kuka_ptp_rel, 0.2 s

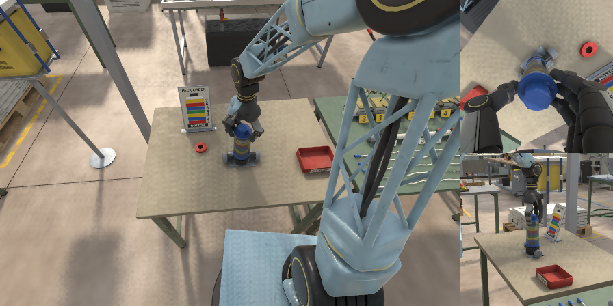R joints -8 18 16 120 -8 43 -28, 560 195 201, 0 0 -100, 55 83 0, 67, tips 0 -44 176, 30 34 177, 0 46 178, -30 36 178. Torso joints 486. Camera 12 209 827, 58 4 -82, 7 -100 0

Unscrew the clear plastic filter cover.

PTP_REL {A1 3.47, A2 0.40, A3 4.07, A4 -0.11, A5 -1.64, A6 0.51, A7 -17.88}
GRIP(52.5)
